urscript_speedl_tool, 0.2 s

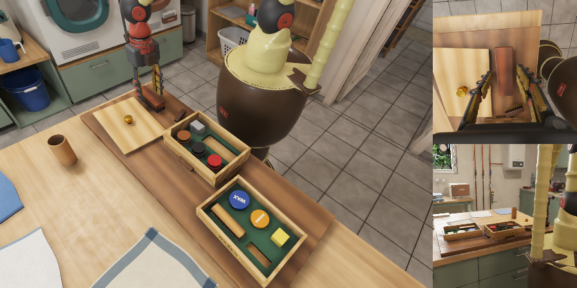R -196 551 705, 0 100 1, 71 0 71, 56. Camera 1505, 6 76 65, 100 -8 0

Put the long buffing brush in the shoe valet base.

speedl(in_tool([0.000, 0.000, 0.000, 0.00, 0.00, 0.00]), a=5)
rq_move(197)
